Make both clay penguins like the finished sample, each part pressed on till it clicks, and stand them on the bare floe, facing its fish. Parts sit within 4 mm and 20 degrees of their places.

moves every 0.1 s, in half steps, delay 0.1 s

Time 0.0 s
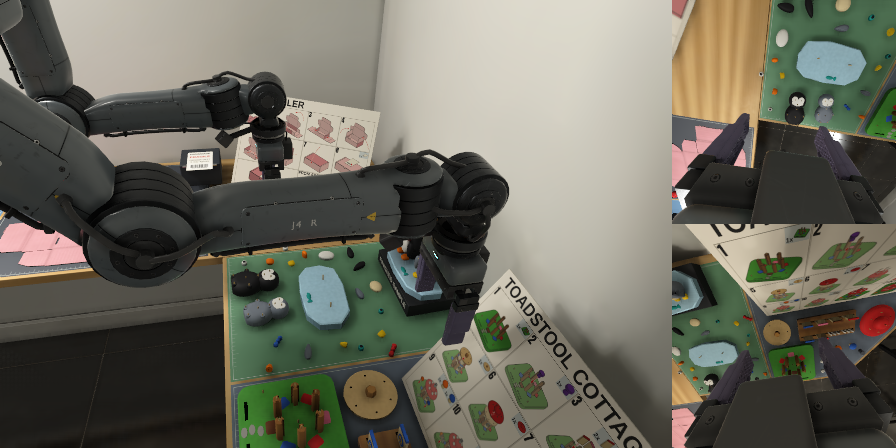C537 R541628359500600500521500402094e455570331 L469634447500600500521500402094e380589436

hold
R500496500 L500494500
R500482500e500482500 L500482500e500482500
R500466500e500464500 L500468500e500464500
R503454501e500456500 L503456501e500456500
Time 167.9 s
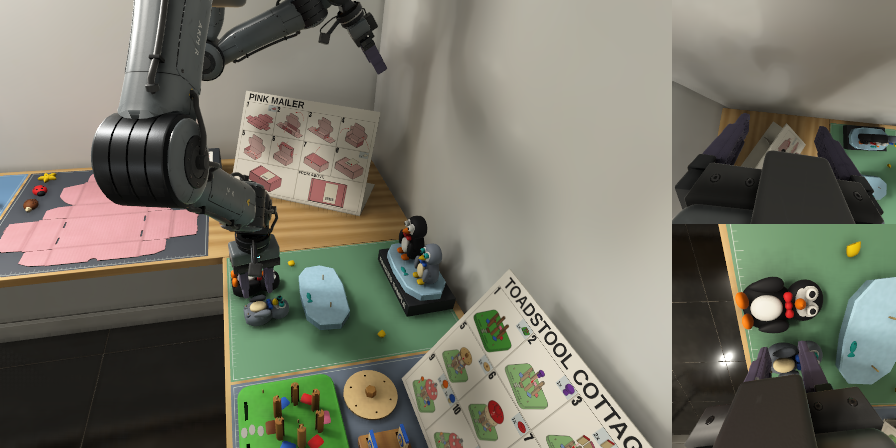C537 R464676422497600506593501537040e453565352 L532593548556583508514500401094e421587530

R546492617537488518500
R549500618537488518500
R545506609536488516500
R530516579526492512500
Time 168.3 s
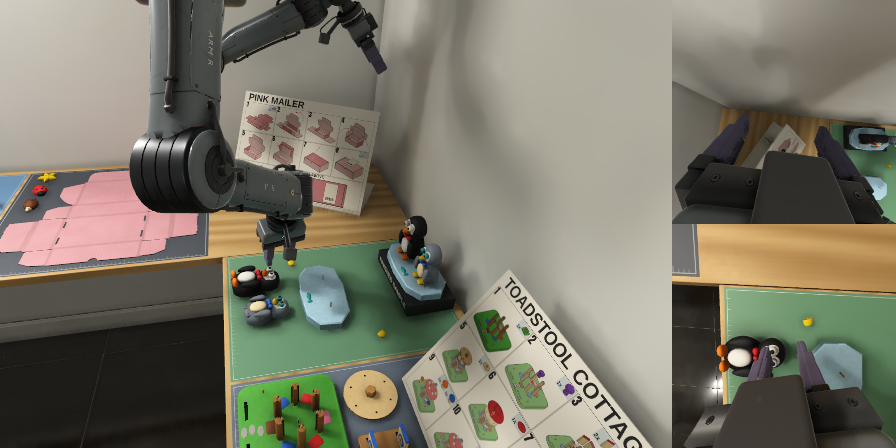C537 R474675447483594531589501546024e460575365 L532592548556583508514500401094e421587531

R518524542514496507500
R507522519508498503500
R503516505
hold
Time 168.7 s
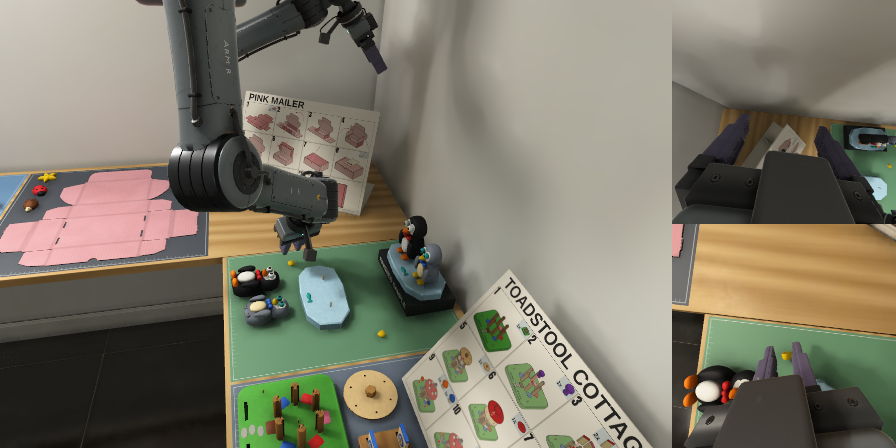C537 R478679456478589539587500549024e463578371 L532592548556583508514500401094e421587531

hold
hold
hold
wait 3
R498520501500502500500
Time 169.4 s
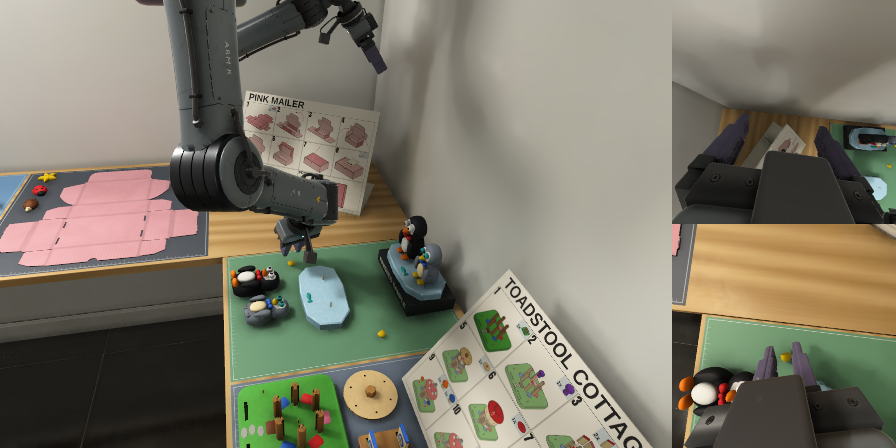C537 R478680456478589540587500549024e463578371 L532592548556583508514500401094e421587530

R496540502500504500500
R496538502
R500526500500502500497
R502514499499500498496
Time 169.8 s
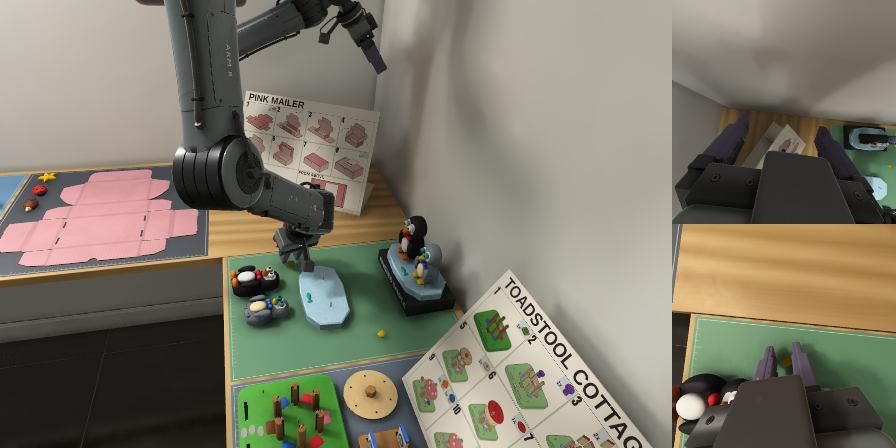C537 R477687456478589540588500547024e463580374 L532592548556583508514500401094e421587531

hold
R498500501500500500500
R500500500500500500497
hold
